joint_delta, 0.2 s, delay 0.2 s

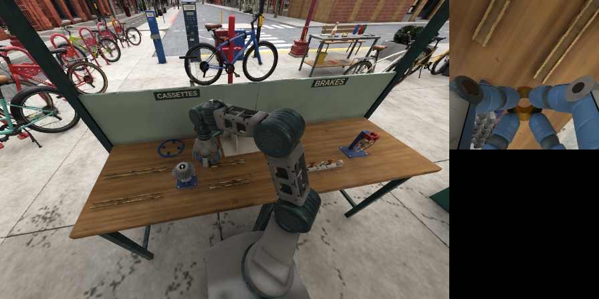R joints 46 -84 20 89 0 71 -129, 494 126 165, -1 0 -100, -97 23 1, 21, tips 0 -20 155, 20 0 156, 0 21 156, -20 0 155. Torso joints 595. Base. Head -12 45. Camera 19 145 719, 69 -15 -71, -21 -98 0

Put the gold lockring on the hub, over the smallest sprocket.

R352572572365503557337485t500506497i489500495m500489495r510500495 B500500500
